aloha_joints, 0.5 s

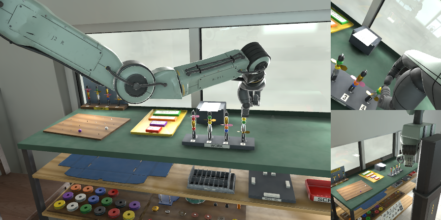R joints 56 46 55 35 -80 -59, 582 -516 117, 6 1 -100, 100 7 6, 0, tips 23 43 129, 25 67 131, 9 54 77, -13 51 69. Torso joints 672. Base. Camera -364 -591 466, 88 35 -32, 35 -94 -6
[0.977, 0.795, 0.968, 0.606, -1.400, -1.038, 0.00, 0.023, 0.043, 0.129, 0.025, 0.067, 0.131, 0.009, 0.054, 0.077, -0.013, 0.051, 0.069, 0.672, 0.000, 0.000, 0.000]

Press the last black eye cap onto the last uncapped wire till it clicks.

[0.977, 0.795, 0.979, 0.603, -1.412, -1.030, 0.00, 0.024, 0.053, 0.124, 0.027, 0.058, 0.126, 0.008, 0.054, 0.076, -0.013, 0.051, 0.069, 0.672, 0.000, 0.000, 0.000]
